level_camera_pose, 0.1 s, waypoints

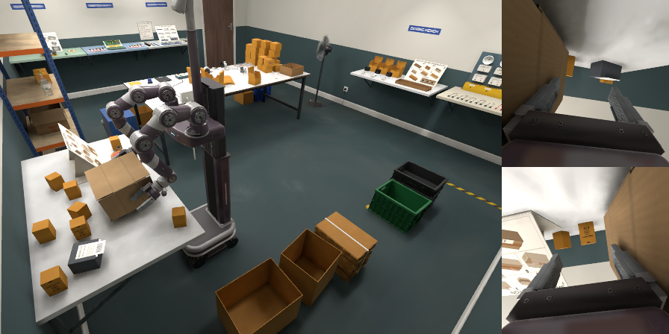R -849 968 1319, -74 41 -54, 59 1 -80, 91. L -581 971 984, -71 42 -56, 62 0 -78, 91. Base. Camera 1854, 2 59 81, 100 -3 0
R288742580426541446559501420091 L355743496429542444562500422091 B500500500

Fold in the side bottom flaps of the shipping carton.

R291734579435561454559502419094 L357734496439561450563499422094
